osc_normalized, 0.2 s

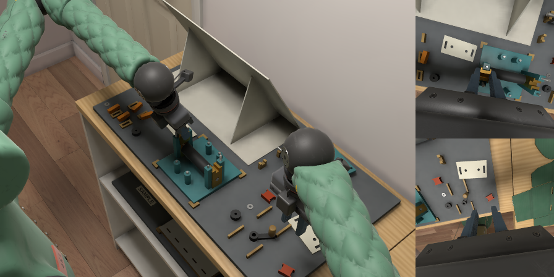R 574 -241 171, 0 0 -100, 5 -100 0, 30. L 563 156 106, 31 2 -95, 5 -100 -1, 21. Camera 109 -620 1033, 39 56 -73, 82 -57 -1

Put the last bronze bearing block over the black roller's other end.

[0.000, 0.000, 0.000, 0.000, 0.000, 0.000, 0.46, 0.000, -0.001, -0.034, 0.000, 0.000, 0.000, 1.00]
